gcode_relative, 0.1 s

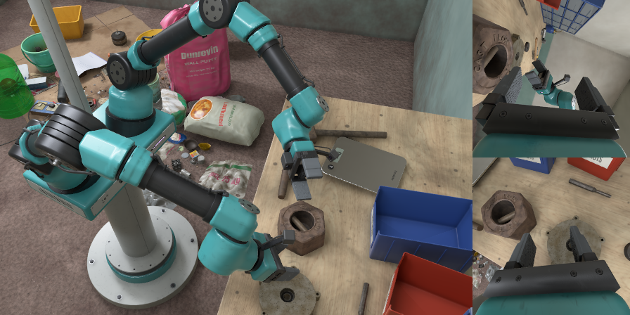R 801 -188 111, 52 54 -66, 73 -68 1, 61. L 772 -4 170, 63 -77 -13, 18 -3 98, 94. Camera 966 -640 1016, -35 56 -75, 86 50 -3

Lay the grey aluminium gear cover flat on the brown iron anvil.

T1 G91 G1 X0.6 Y0.4 Z-6.3 A-0.5 B0.7 C-0.6 S61.0
